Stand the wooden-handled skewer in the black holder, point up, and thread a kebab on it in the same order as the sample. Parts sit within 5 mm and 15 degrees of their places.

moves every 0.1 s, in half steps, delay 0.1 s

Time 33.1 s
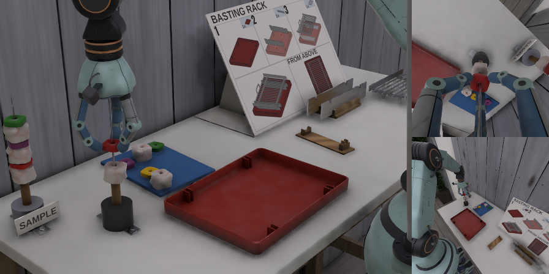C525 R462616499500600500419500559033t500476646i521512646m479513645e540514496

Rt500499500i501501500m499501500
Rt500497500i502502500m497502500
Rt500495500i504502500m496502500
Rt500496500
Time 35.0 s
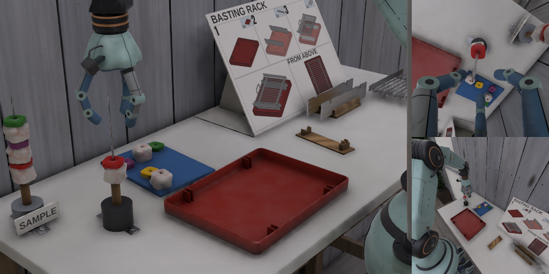C525 R465608516500600500434500575053t500465646i530517646m470518646e544512502

R533510557500536500500
R539514545500536500500
R538524536502536501500
R538538531503536499500
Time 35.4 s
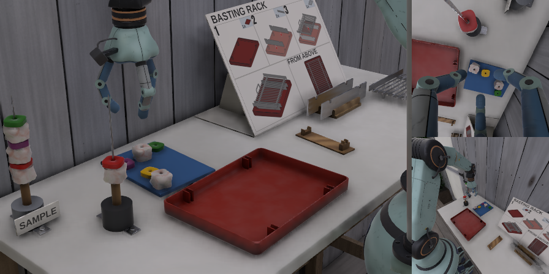C525 R472611528500600499456501590053t500465646i530517646m470518646e548510506

R534560522501532498500
R527580513500530500500
R518582504500522500500
R510570498500514500500
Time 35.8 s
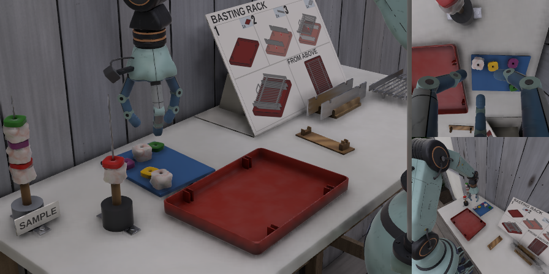C525 R479625532500600500479500598053t500465646i530517646m470518646e545513509

R504552495502508501500
R502534496502506501500
R501516498
hold
